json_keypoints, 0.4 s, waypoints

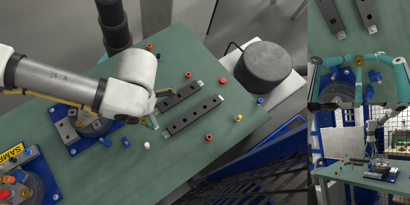R 443 -416 74, 0 0 -100, 20 -98 0, 20, tips 0 -16 199, 15 9 199, -14 8 200. Base. Camera 593 -598 742, -21 35 -91, 86 51 -1
{"arm": {"points": [442.6, -415.9, 193.9, 438.7, -396.0, 74.0, 446.9, -435.4, 73.9], "thumb": [0.0, -15.9, 198.7], "index": [14.8, 8.5, 199.2], "middle": [-14.5, 8.4, 199.5]}, "base": [0.0, 0.0, 0.000]}

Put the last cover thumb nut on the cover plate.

{"arm": {"points": [370.6, -436.6, 237.6, 360.3, -427.4, 117.7, 379.6, -444.5, 117.5], "thumb": [0.0, -6.8, 196.4], "index": [1.8, 0.8, 194.6], "middle": [-0.6, 0.8, 194.9]}, "base": [-0.1, 0.0, 0.000]}
